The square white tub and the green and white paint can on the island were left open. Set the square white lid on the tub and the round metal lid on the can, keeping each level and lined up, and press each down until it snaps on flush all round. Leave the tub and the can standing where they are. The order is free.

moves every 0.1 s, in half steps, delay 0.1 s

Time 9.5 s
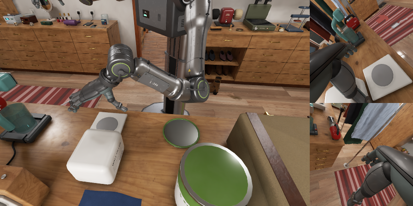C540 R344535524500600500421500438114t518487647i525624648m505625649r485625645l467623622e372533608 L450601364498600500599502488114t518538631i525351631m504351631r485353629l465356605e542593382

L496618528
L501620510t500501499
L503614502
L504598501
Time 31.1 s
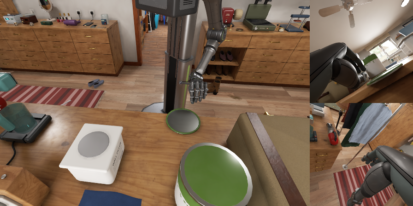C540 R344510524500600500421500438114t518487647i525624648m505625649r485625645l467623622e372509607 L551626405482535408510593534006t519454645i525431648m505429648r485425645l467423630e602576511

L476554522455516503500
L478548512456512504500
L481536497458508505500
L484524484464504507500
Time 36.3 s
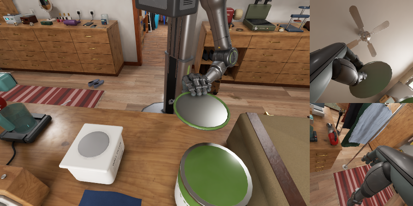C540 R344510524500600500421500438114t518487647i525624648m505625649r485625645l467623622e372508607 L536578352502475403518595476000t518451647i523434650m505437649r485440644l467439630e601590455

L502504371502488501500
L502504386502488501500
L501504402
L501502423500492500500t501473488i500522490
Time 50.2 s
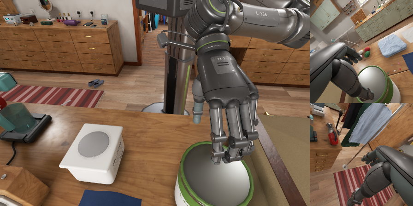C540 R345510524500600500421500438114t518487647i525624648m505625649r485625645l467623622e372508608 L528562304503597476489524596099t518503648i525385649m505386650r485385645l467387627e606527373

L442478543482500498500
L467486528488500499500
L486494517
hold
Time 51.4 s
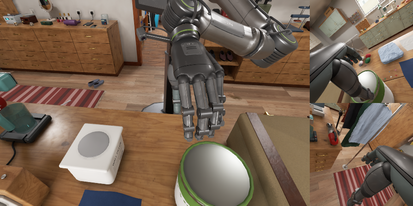C540 R344510524500600500421500438114t518487647i525624648m505625649r485625645l467623622e372508608 L518558311503594466490534593099t518503648i525385649m505386650r485385645l467387627e594544374

hold
hold
hold
hold
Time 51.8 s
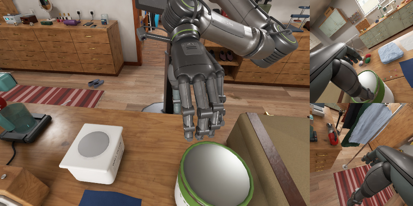C540 R345510524500600500421500438114t518487647i525624648m505625649r485625645l467623622e372508608 L518558311503594466490534593099t518503648i525385649m505386650r485385645l467387627e594544374

done
